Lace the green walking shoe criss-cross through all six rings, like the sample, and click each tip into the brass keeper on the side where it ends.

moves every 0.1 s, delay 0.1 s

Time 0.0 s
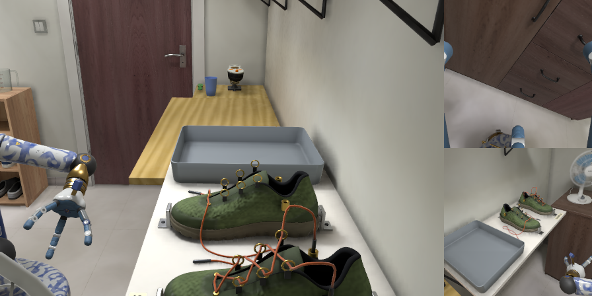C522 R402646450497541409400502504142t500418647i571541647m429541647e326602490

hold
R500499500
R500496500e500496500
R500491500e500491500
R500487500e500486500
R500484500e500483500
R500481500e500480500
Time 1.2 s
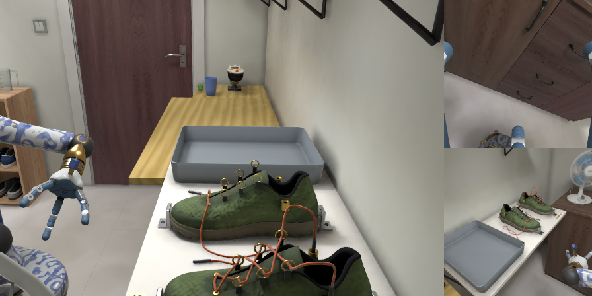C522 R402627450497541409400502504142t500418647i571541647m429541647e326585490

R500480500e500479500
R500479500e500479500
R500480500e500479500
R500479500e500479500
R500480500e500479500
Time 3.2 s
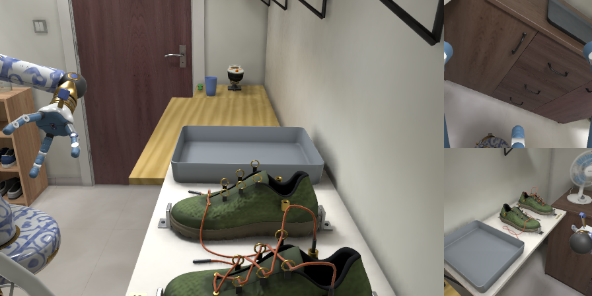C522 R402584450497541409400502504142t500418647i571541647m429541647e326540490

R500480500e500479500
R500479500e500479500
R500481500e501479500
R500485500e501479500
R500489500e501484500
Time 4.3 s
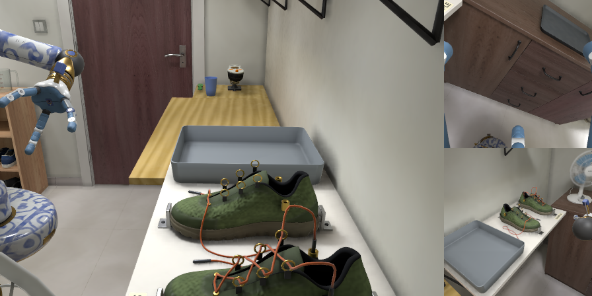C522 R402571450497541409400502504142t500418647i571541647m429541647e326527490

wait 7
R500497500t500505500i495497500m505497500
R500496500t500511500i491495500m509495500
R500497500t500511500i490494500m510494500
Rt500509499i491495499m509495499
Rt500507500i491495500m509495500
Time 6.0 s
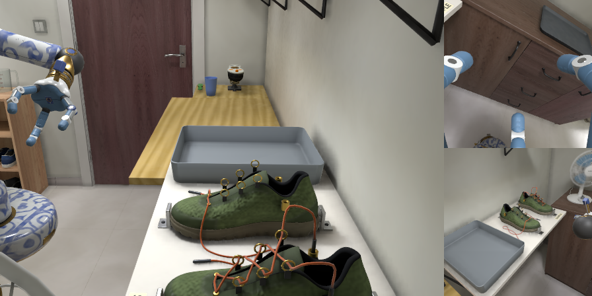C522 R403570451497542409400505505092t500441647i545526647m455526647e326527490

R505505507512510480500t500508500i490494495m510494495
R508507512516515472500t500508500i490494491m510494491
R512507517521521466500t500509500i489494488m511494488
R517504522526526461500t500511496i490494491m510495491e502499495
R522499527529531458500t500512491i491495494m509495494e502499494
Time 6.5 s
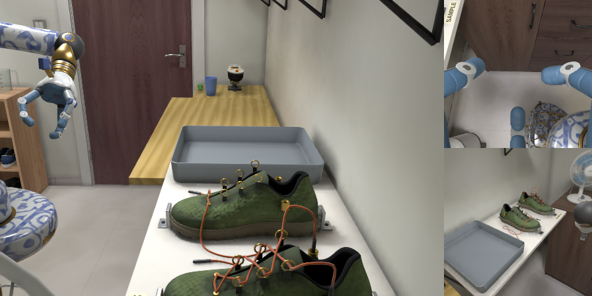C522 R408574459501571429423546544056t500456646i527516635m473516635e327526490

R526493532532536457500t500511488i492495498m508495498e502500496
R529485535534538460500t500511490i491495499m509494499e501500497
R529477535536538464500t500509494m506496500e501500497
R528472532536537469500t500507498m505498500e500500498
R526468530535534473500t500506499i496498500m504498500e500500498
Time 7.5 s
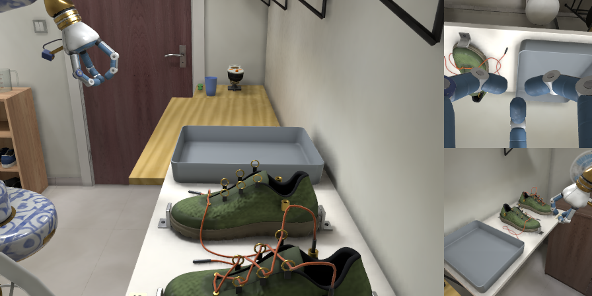C522 R432552489545589499546478586018t500482633i514508632m486508633e328526487

R500499500501500499500t500502498i495497497m505497497
Rt500501500i500499500m500499500
Ri501500501m499500501
Rt500501501
B504497500
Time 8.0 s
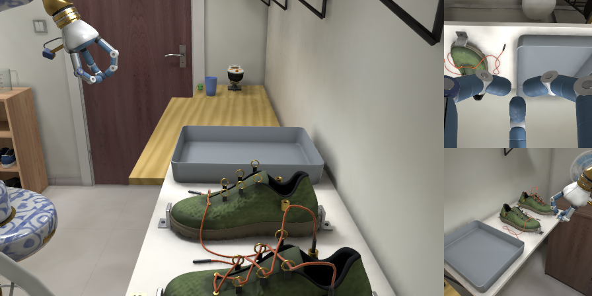C522 R432552489546589500545477586016t500483632i513508633m487507633e328526487

B511493500
Rm500501500 B518487500
B525482500
R501500499 B531478500
B537474500
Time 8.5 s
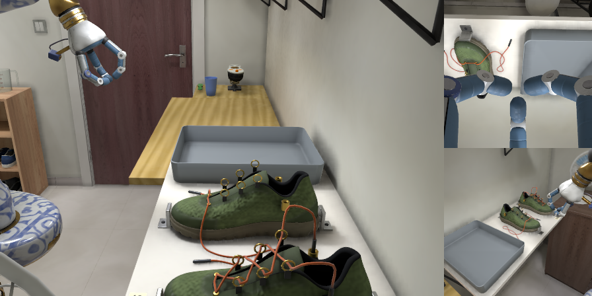C522 R441552480546589500545477586016t500484633i514508633m486508633e337526478

B541471500
B544469500
B546468500
B548466500
B547467500
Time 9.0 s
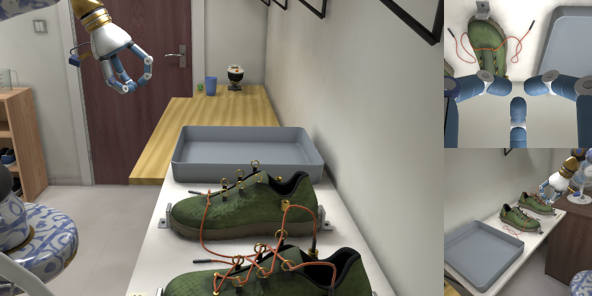C522 R465552457546589500545477586016t500484633i514508633m486508633e358526457

B544468500
B540471500
B537474500
B532478500
B525483500
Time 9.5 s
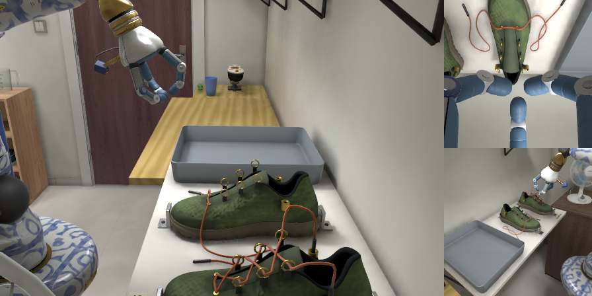C522 R482552439545589500545477586016t500484633i514508633m486508633e376526439

B518487500
B511492500
hold
hold
hold
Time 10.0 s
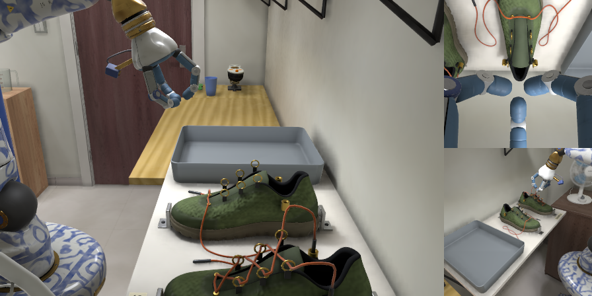C522 R485552436545589500545477586016t500484633i514508633m486508633e381526434

hold
hold
hold
R499506497500498501500
R499514493500497502500
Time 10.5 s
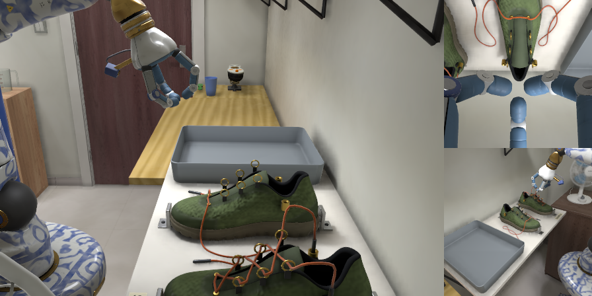C522 R485553435545589500544478587016t500484633i514508633m486508633e380526434

R499525488499496502500
R499534484499496503500
R498540481499495503500
R498542479500495503500
R497543479500496503500
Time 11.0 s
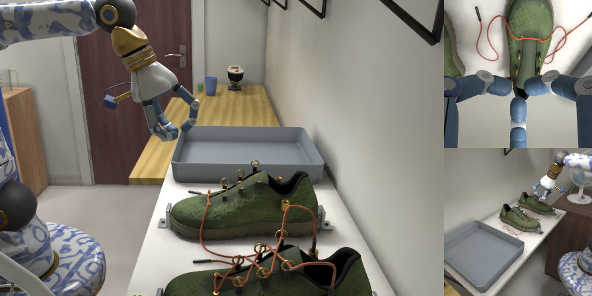C522 R484572427540591503538480590016t500484633i514508633m486508633e378527433

R498544479499496503500
R498542480499495503500
R498536482499495503500
R498528487499496503500
R499519491499497502500
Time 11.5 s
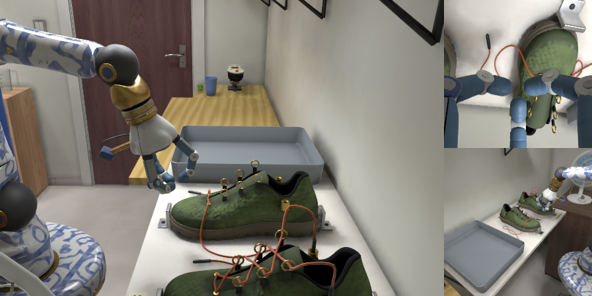C522 R483592417535594505531483594016t500484633i514508633m486508633e381526432

R499509495
hold
R500499500500500500500
hold
R501501500500500501500
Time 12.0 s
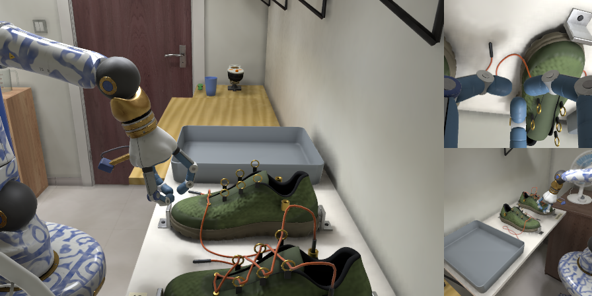C522 R483595416534594505530484594016t500484633i514508633m486508633e382526432

R504505498500501502500
R509510495500502503500
R516518491500502504500
R521525488500502504500
R525530485500503504500
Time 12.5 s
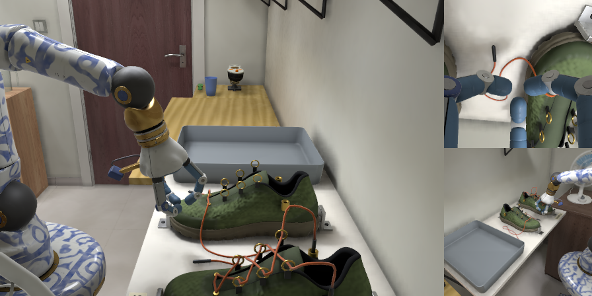C522 R489602412529596504533486593016t500484633i514508633m486508633e394526432

R525531484500503504500
R524529486499503504500
R520524489499503504500
R513516492500502504500
R508510494500502503500
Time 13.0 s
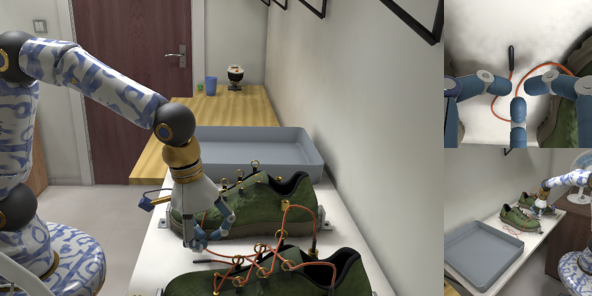C522 R500616406520598503539489591016t500484633i514508633m486508633e413530430

R504505497
hold
R500500500
hold
hold
R500503500
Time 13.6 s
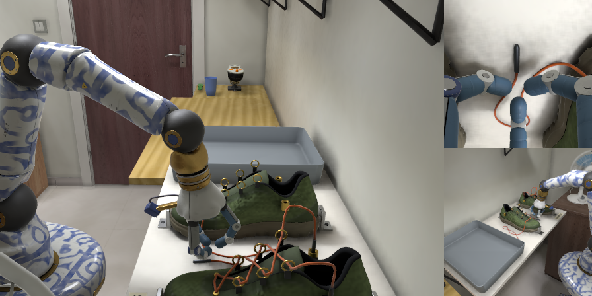C522 R501618405519598502540490591016t500484633i514508633m486508633e416531430

R500506500500499500500
R501509500500498500500
R501510500
R500511500500499500500
R500511500500498500500
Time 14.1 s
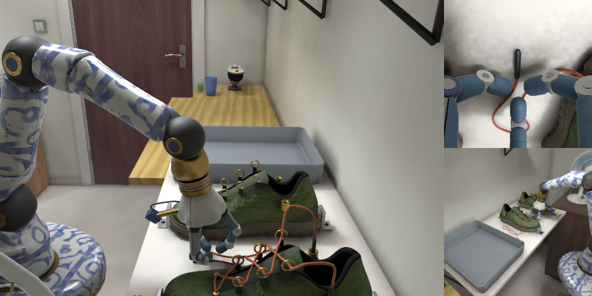C522 R501622405519598502538490592016t500484633i514508633m486508633e417531429

R500509500500498500500
R500507500500498500500
R500506500
R500505500500499500500
Rt500499501
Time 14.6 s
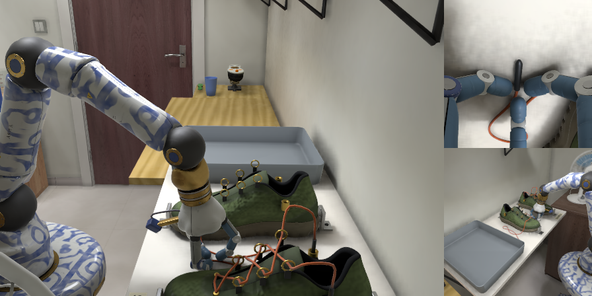C522 R501625405519598503535490593015t500485631i513508632m486508633e419532429

hold
Ri502500502
Rt500498502
hold
R500502500i503500502
R499501500t500501502i500499502m503498500
Rt500504501i497498501m504497500
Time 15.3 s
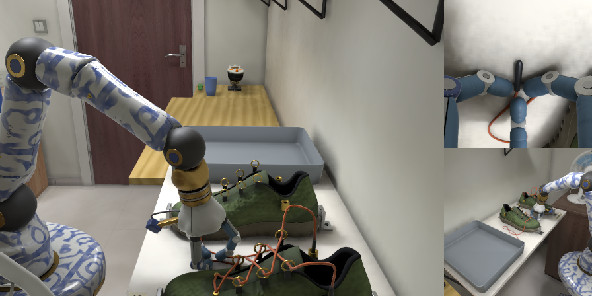C522 R501625405519598503535490593014t500485632i513508632m487508633e418532429

Rm504497500
Rt500501500i499499500m502499499
Rt500502499i496498498m505497497
Rt500502498i496497497m505497496
R500500500
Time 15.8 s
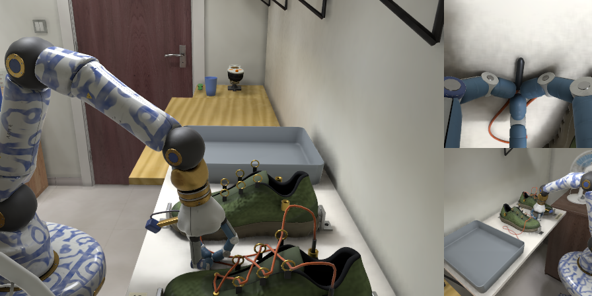C522 R501626405519598503535490593003t500489631i509506631m493504630e418532429

R500498500t500502499
R500494500t500501500i499498499m500500501
R500490499
R500487499
R500489500
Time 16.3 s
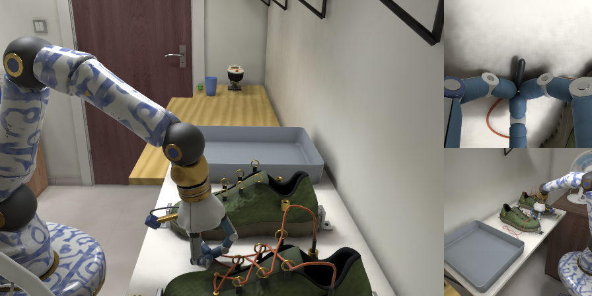C522 R501622405519598503535490593003t500489631i509506631m494504631e417531429

R500493500
R500496500
hold
R500500500
hold
R500500500500501500500
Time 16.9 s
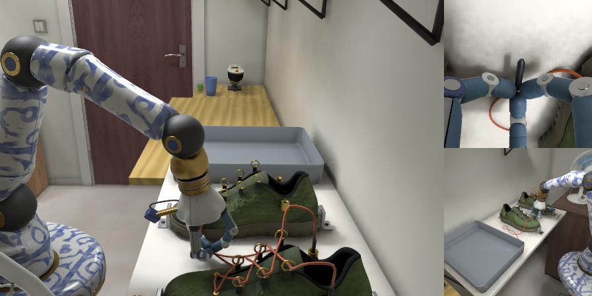C522 R501620405519598503535490593003t500489631i509506631m494504631e416531429

R500497501501506498500
R499495502502511496500
R498491503503515495500
R498487504504517495500
R497486505504518495500
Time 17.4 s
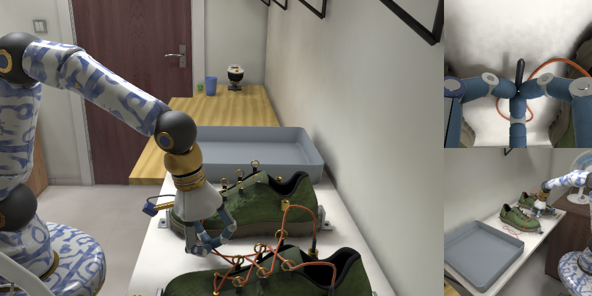C522 R501616406526596502553483583003t500489631i509506631m494504631e411529430

R496486506503518494500
R494486508503517494500
R494486509504517494500
R493488511504518494500
R493489512503518495500
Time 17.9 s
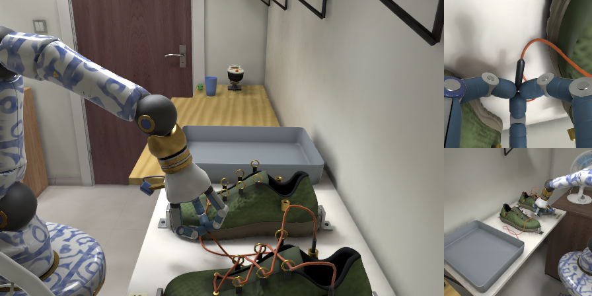C522 R498608411538592497577470557003t500489631i509506631m493504631e399527432

R492490512503517495500
R492491512504518494500t500502500i498498499
R492492513504518494500
R492492514504518494500
R493492514503518495500m501500499
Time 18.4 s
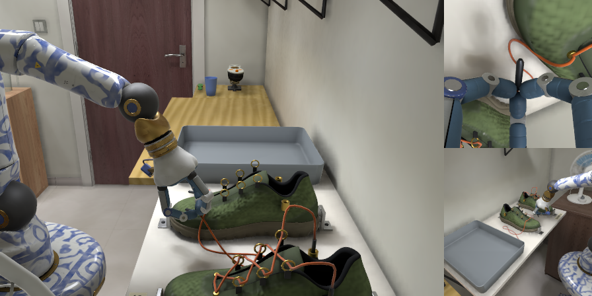C522 R494604418546588489587458527003t500490632i509506632m493504631e387526433

R493492514503518495500t500502499i497498498m502499499
R494493514504518494500
R494493514504518494500m501499500
R495494515504518494500
R498494516504518494500
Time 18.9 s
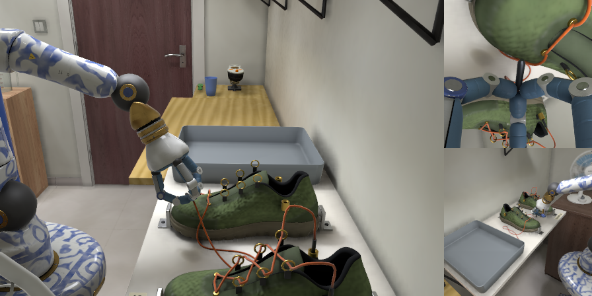C522 R491600425550584479585448495002t500490632i509506632m494503631e380526435

R503495515503518494500i498498499
R507496514503518494500
R512498511504518494500m499500500
R515500508504518494500t500501500
R517501505504518494500i499498500m499501501
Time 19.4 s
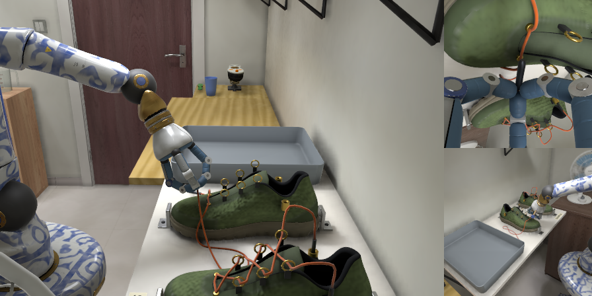C522 R496598431549580467573441464003t500490632i509506633m493503631e386526437

R516502504504517494500
R514502503504516494500
R512501501503514495500i499499499
R509501501501508497500t500501499
R506501500
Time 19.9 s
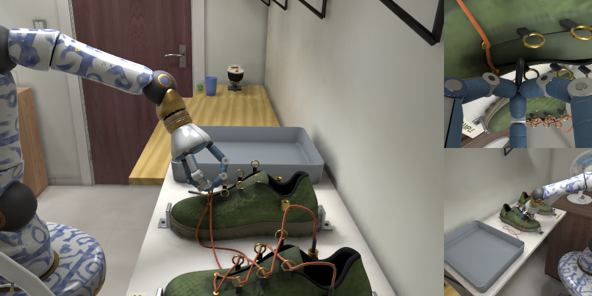C522 R503599432547578459558438447003t500490633i509506633m493504632e397526437

hold
hold
hold
R502501500
R505502500
R506503501
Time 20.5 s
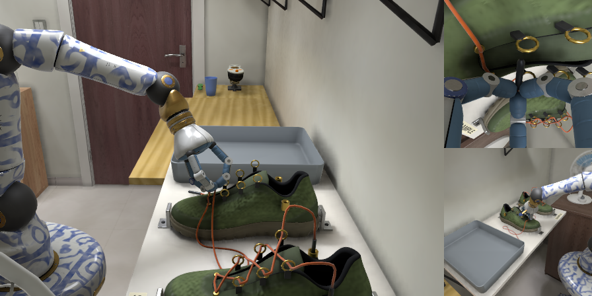C522 R504600432547578460558438447003t500490633i509506633m493504632e399527437

R504502501
hold
R500500500
hold
hold
R501500502501499500500
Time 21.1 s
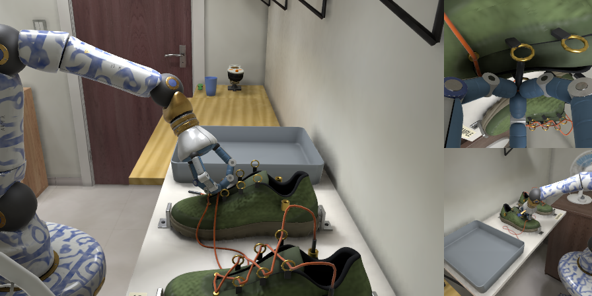C522 R505601432547578460558438447003t500490633i509506633m493504632e400527436

R502500504
R503500506501498499500
R503500507501495499500
R503499508501492500500
R503498508501491500500
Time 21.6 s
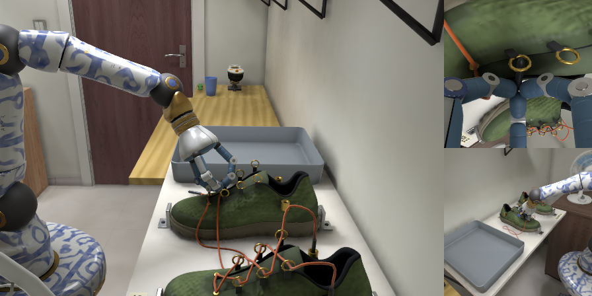C522 R507600436551579466562439451003t500490633i509506633m493504632e400527437

R503498508502490499500
R502498508502489499500
R501498507502489500500
R501498505502491500500
R501498503501495500500
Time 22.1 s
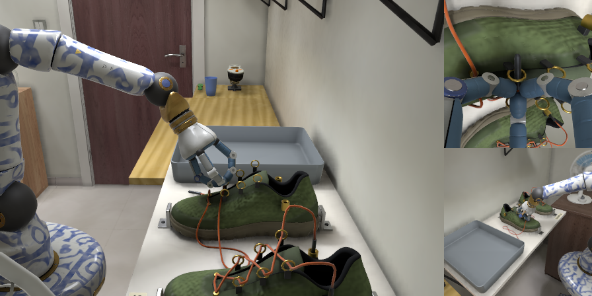C522 R508600440557579478569439461004t500489633i509506633m493504632e396526436

R500499501501498500500
hold
hold
Rt500502499
Rt500500499i500499499m498501500
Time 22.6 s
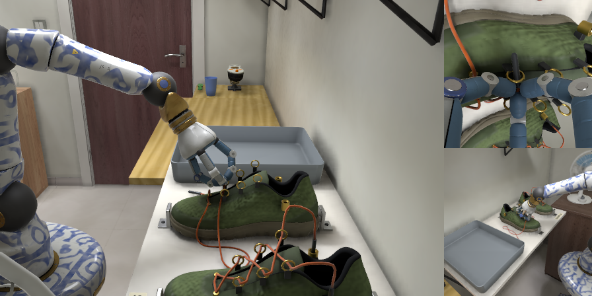C522 R508599440557579479570440461004t500489633i509506633m493504632e396526436

Rt500498499i503501499m496502500
Rt500496499i504501499m494503500
Ri504502500m495503501
hold
Rt500498500
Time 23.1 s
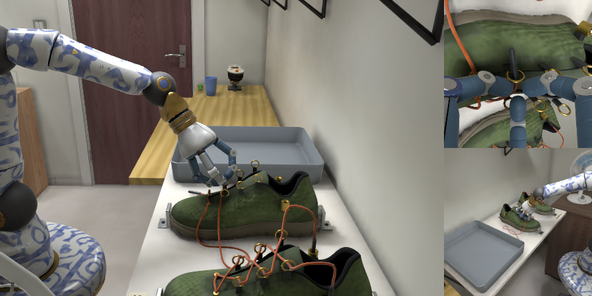C522 R508599440557579479570440461014t500485632i513508633m487508632e395526436

R500498500
R500495501
R500492502t500500501
R499490503t500501500
R499490504t500501500
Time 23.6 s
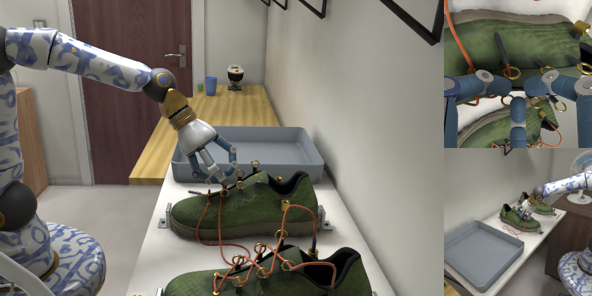C522 R508596441557579479570440461015t500484633i513508633m487508633e395526437

R498490505
R499492505
R499495504
hold
hold
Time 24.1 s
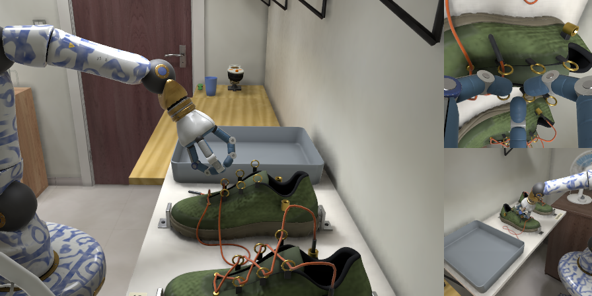C522 R507593443557579479570440461015t500485633i513508633m487508633e394526437

hold
R500499501496496504500
R501498503493493509500
R501498505492491511500
R501499507491490512500
R501500508490489512500
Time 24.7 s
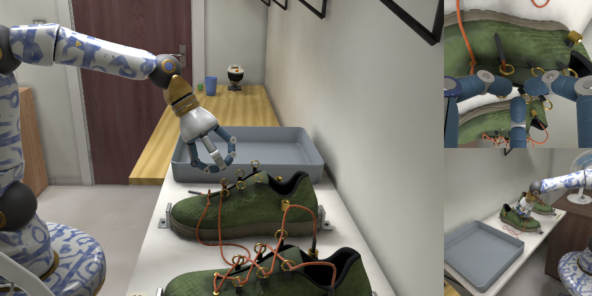C522 R507593445548585476582447477015t500485633i513508633m487508633e400527437

R501502510490489513500
R501503509490490513500
R501504508490490512500
R501505508490490512500
R500506508490490513500
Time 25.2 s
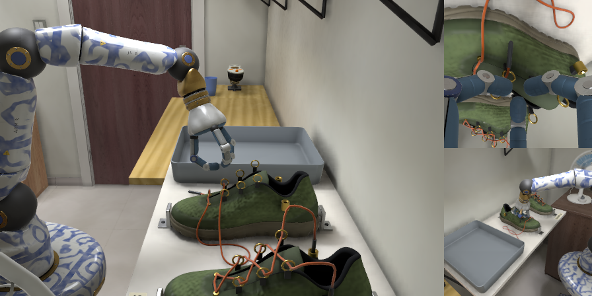C522 R507595450533589467594466504015t500485633i513508633m487508633e412529438

R501507508490489513500
R501507507491489512500
R500507507491490512500
R500507507490490512500
R500508506490490512500
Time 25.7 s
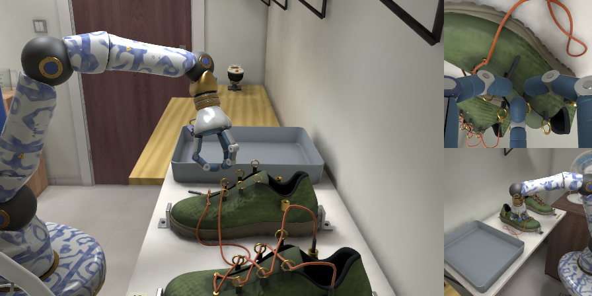C522 R507598453521588458596489525015t500485633i513508633m487508633e423534441

R501508506490489513500
R501508505490489513500
R500508504490490512500
R500506503491491511500
R500504502493492509500
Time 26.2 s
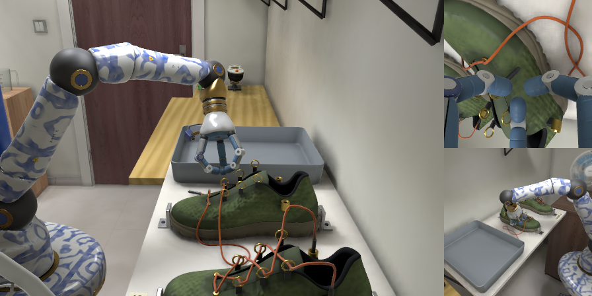C522 R507602456511583445589517543015t500485633i513508633m487508633e433540446

R500502501496495505500
R500500500498498502500
R500499499
hold
hold
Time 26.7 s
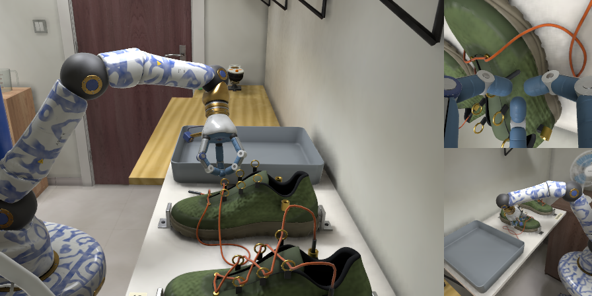C522 R507603456508580441584526547015t500485633i513508633m487508633e435541447

hold
R500504497
R501508494
R501511492
R501512491500501500500
R501512492
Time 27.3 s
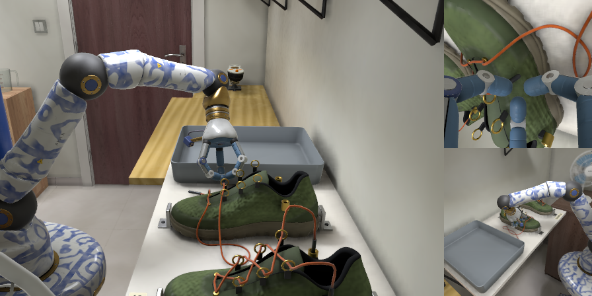C522 R507606453508580440585526547015t500485633i513508633m487508633e435541446

R501511492
R501508493
R501505495
R500504497
hold
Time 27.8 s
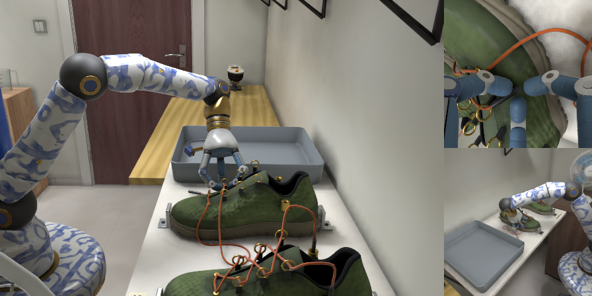C522 R507610450508580440585526546014t500485632i513508633m488507631e435541445

Rt500505500i496497500m502499502
hold
Ri496497500m502498502
Rt500499501i495497500m497501502
Ri495498500
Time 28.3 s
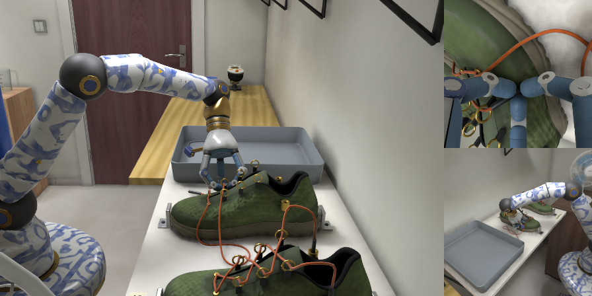C522 R507611450508580440585526546006t500489632i509505633m491506631e435541445

Ri497499500m497501502
Rt500502499i497499497m502498500
Rt500505498i495497495m505497498
Rt500507496i493495493m507495496
hold
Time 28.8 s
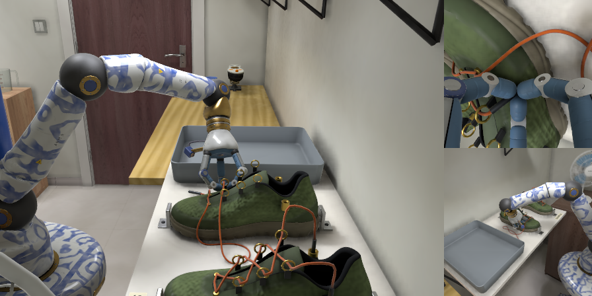C522 R508611450508580440585526546003t500490631i506504632m491506630e435541445

Rt500505497
Ri494496495
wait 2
R500502499
R500503502
R500504506
